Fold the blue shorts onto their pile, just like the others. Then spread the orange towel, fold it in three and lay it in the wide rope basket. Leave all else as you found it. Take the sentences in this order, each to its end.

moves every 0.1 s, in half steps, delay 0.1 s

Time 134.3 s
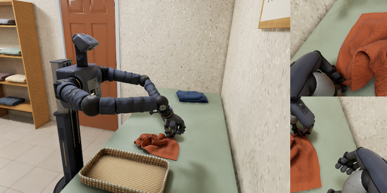C519 R534634481500600500581500559046t515516624i521578625m504578626r488578621l472580609e439585450 L539672537503600496431505572000t515465625i520451625m504449625r488453622l472451609e495602629

hold
hold
hold
R501526503 Li499520491
R500550504501500498500
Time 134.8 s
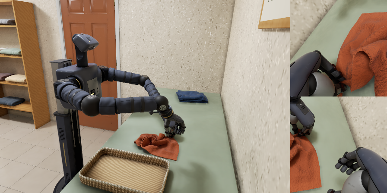C519 R534634481500600500581500559046t515516624i521578625m504578626r488578621l472580609e439585450 L539672537503600496431505572000t515464625i520449626m505449625r488453622l472451609e495602629

R499564506
R500560504502502497500e498526499
R500562507e499522502
R499562506501500498500
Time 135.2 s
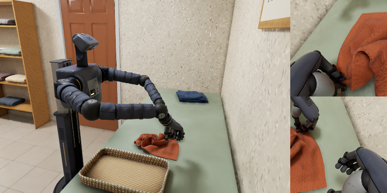C519 R534645482501600501581499559046t515516624i521578625m504578626r488578621l472580609e438590450 L539672537503600496431505572000t515464625i521449626m505449625r488453622l472451609e495601629

R499562506503500499500
R501560505
R500560507501500498500
R499558506502500497500
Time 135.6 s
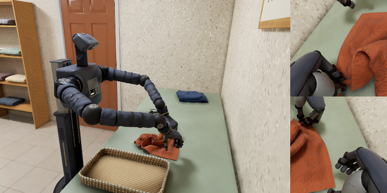C519 R534658484502600502581497558046t515516624i521578625m504578626r488578621l472580609e439597451 L539672537503600496431505572000t515464625i521450626m505449625r488453622l472451609e495601629

R498548503
R500536500
R502524501
R502520501
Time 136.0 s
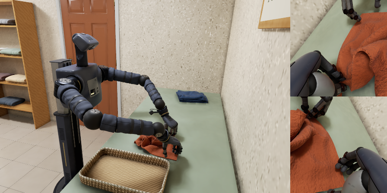C519 R534669484504600503581495558046t515516624i521578625m504578626r488578621l472580609e439603453 L539672537503600496431505572000t515464625i521449626m505449625r488453622l472451609e495601629

R500516500
R500512500
hold
hold
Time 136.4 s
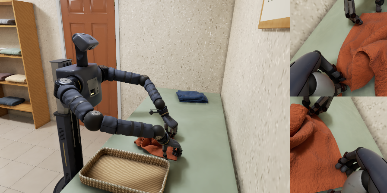C519 R534672484504600503581495558046t515516624i521578625m504578626r488578621l472580609e439605454 L539672537503600496431505572000t515464625i521449626m505449625r488453622l472451609e495601629

R502506501498500503500t500504500i500496500m500495500r500496500l500495500
R502506501497500505500t500505500i500495500e512488507
R502506501497500505500i500495500m500495500r500495500l500495500e508490507
R502506501t500504500i500495500m500495500r500495500l500495500
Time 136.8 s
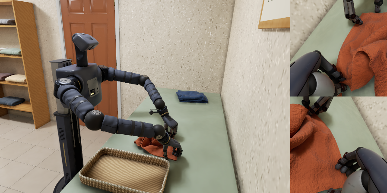C519 R534672485503600502581497558041t515519624i521575625m504575625r488576621l472576609e440604455 L539672537504600496431506572000t515464625i521449626m505449625r488453622l472451609e495601629

R502506501t500504500i500495500m500495500r500495500l500495500
Rt500504500i500494500m500495500r500496500l500495500
R500506500t500504500i500494500m500495500r500496500l500495500
R502506501t500504500i500494500m500495500r500496500l500495500
